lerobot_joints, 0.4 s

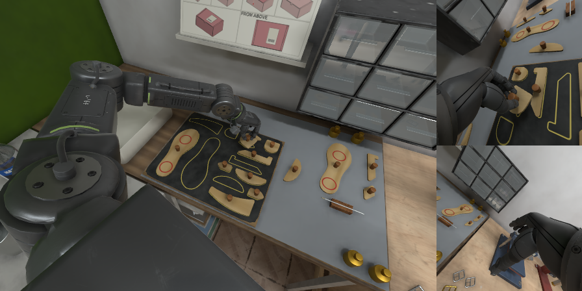R joints 129 114 -116 140 73 -53 17, 399 -340 292, 33 9 -94, 91 24 34, 81, tips 13 -10 103, 18 89 104, 3 90 105, -11 90 102, -24 88 86. L joints 70 65 -92 103 66 -37 18, 523 257 84, -1 -1 -100, -87 49 0, 10, tips 13 -26 105, 21 -47 106, 5 -48 105, -8 -36 47, -18 -35 43. Torso joints 849. Base. Head 40 52. Camera 110 48 612, 47 40 -79, 64 -77 0
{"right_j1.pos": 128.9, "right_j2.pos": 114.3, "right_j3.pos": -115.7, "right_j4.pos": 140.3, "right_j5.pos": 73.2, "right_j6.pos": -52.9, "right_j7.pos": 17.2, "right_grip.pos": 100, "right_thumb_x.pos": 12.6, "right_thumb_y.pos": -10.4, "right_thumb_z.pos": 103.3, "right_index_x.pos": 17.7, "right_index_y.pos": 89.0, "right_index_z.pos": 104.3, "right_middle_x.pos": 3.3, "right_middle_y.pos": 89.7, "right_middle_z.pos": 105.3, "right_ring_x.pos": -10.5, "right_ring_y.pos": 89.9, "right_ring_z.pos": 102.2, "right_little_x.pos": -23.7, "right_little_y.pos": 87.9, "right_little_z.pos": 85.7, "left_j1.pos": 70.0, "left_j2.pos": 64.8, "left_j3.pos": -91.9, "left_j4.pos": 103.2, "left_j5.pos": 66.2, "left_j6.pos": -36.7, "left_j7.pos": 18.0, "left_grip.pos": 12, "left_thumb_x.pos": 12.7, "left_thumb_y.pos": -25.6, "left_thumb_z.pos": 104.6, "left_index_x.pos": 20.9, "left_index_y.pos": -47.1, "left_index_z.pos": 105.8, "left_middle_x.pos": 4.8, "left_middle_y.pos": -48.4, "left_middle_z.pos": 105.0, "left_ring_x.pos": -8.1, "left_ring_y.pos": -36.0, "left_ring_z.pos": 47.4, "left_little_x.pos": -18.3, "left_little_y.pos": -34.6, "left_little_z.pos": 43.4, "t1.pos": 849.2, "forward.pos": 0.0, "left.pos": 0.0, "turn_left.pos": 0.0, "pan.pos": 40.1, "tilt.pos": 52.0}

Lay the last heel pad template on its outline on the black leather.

{"right_j1.pos": 128.9, "right_j2.pos": 114.3, "right_j3.pos": -115.7, "right_j4.pos": 140.2, "right_j5.pos": 73.2, "right_j6.pos": -52.9, "right_j7.pos": 17.2, "right_grip.pos": 100, "right_thumb_x.pos": 12.5, "right_thumb_y.pos": -10.3, "right_thumb_z.pos": 103.3, "right_index_x.pos": 17.8, "right_index_y.pos": 89.0, "right_index_z.pos": 104.3, "right_middle_x.pos": 3.3, "right_middle_y.pos": 89.6, "right_middle_z.pos": 105.3, "right_ring_x.pos": -10.6, "right_ring_y.pos": 89.9, "right_ring_z.pos": 102.2, "right_little_x.pos": -23.7, "right_little_y.pos": 87.8, "right_little_z.pos": 85.8, "left_j1.pos": 66.0, "left_j2.pos": 66.0, "left_j3.pos": -91.5, "left_j4.pos": 93.1, "left_j5.pos": 56.3, "left_j6.pos": -34.4, "left_j7.pos": 35.1, "left_grip.pos": 0, "left_thumb_x.pos": 14.2, "left_thumb_y.pos": -35.1, "left_thumb_z.pos": 102.3, "left_index_x.pos": 19.3, "left_index_y.pos": -41.8, "left_index_z.pos": 103.9, "left_middle_x.pos": 5.1, "left_middle_y.pos": -44.8, "left_middle_z.pos": 103.3, "left_ring_x.pos": -8.2, "left_ring_y.pos": -35.7, "left_ring_z.pos": 47.6, "left_little_x.pos": -18.0, "left_little_y.pos": -34.5, "left_little_z.pos": 44.0, "t1.pos": 849.0, "forward.pos": 0.0, "left.pos": 0.0, "turn_left.pos": 0.0, "pan.pos": 40.1, "tilt.pos": 52.0}
